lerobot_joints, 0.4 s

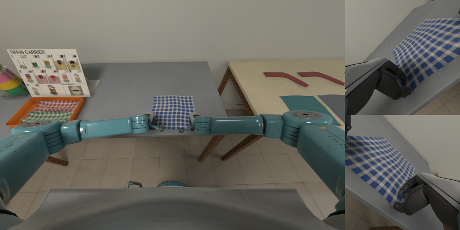R joints 64 31 -100 102 17 -71 95, 461 -113 20, 0 -1 -100, 100 -4 0, 23, tips 15 28 124, 21 66 125, 4 66 125. L joints 57 33 -91 102 15 -71 88, 466 121 19, 0 0 -100, -100 -5 0, 24, tips 14 -28 125, 21 -66 126, 4 -66 126. Torso joints 346. Base. Head 0 55. Camera 127 0 611, 57 0 -82, 0 -100 0
{"right_j1.pos": 63.8, "right_j2.pos": 31.3, "right_j3.pos": -100.4, "right_j4.pos": 102.3, "right_j5.pos": 16.7, "right_j6.pos": -70.5, "right_j7.pos": 94.6, "right_grip.pos": 24, "right_thumb_x.pos": 14.9, "right_thumb_y.pos": 27.8, "right_thumb_z.pos": 124.1, "right_index_x.pos": 21.2, "right_index_y.pos": 65.8, "right_index_z.pos": 125.3, "right_middle_x.pos": 3.8, "right_middle_y.pos": 66.2, "right_middle_z.pos": 125.2, "left_j1.pos": 57.1, "left_j2.pos": 33.0, "left_j3.pos": -91.3, "left_j4.pos": 101.7, "left_j5.pos": 14.9, "left_j6.pos": -70.7, "left_j7.pos": 88.1, "left_grip.pos": 25, "left_thumb_x.pos": 14.5, "left_thumb_y.pos": -27.7, "left_thumb_z.pos": 124.6, "left_index_x.pos": 20.8, "left_index_y.pos": -66.3, "left_index_z.pos": 125.7, "left_middle_x.pos": 4.2, "left_middle_y.pos": -66.2, "left_middle_z.pos": 125.7, "t1.pos": 346.2, "forward.pos": 0.0, "left.pos": 0.0, "turn_left.pos": 0.0, "pan.pos": 0.0, "tilt.pos": 55.1}

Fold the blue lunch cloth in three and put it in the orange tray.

{"right_j1.pos": 63.7, "right_j2.pos": 31.2, "right_j3.pos": -100.4, "right_j4.pos": 101.9, "right_j5.pos": 16.6, "right_j6.pos": -70.2, "right_j7.pos": 94.6, "right_grip.pos": 25, "right_thumb_x.pos": 15.0, "right_thumb_y.pos": 27.5, "right_thumb_z.pos": 124.2, "right_index_x.pos": 21.2, "right_index_y.pos": 65.9, "right_index_z.pos": 125.3, "right_middle_x.pos": 3.8, "right_middle_y.pos": 66.3, "right_middle_z.pos": 125.2, "left_j1.pos": 57.0, "left_j2.pos": 32.9, "left_j3.pos": -91.3, "left_j4.pos": 101.4, "left_j5.pos": 14.7, "left_j6.pos": -70.5, "left_j7.pos": 88.2, "left_grip.pos": 25, "left_thumb_x.pos": 14.7, "left_thumb_y.pos": -28.2, "left_thumb_z.pos": 124.6, "left_index_x.pos": 20.7, "left_index_y.pos": -66.4, "left_index_z.pos": 125.6, "left_middle_x.pos": 4.1, "left_middle_y.pos": -65.5, "left_middle_z.pos": 125.6, "t1.pos": 346.2, "forward.pos": 0.0, "left.pos": 0.0, "turn_left.pos": 0.0, "pan.pos": 0.0, "tilt.pos": 55.0}
